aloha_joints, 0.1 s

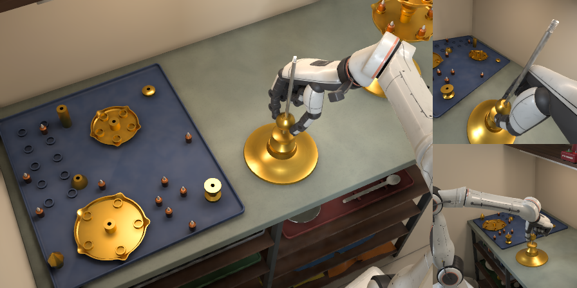R joints 32 -12 118 23 67 -68, 502 -88 134, 0 30 -96, 100 9 2, 19, tips 21 39 176, 21 95 178, 9 64 89, -15 61 80, -31 60 72. Torso joints 283. Base. Camera -40 506 1182, 46 -34 -82, -60 -80 -1
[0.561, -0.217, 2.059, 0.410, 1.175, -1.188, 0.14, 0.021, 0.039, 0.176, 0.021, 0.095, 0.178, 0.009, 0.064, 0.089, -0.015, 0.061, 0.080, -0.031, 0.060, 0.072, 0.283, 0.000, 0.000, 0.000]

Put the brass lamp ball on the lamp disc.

[0.560, -0.210, 2.103, 0.449, 1.122, -1.212, 0.03, 0.024, 0.058, 0.171, 0.024, 0.077, 0.174, 0.009, 0.064, 0.089, -0.014, 0.061, 0.079, -0.031, 0.060, 0.072, 0.283, 0.000, 0.000, 0.000]
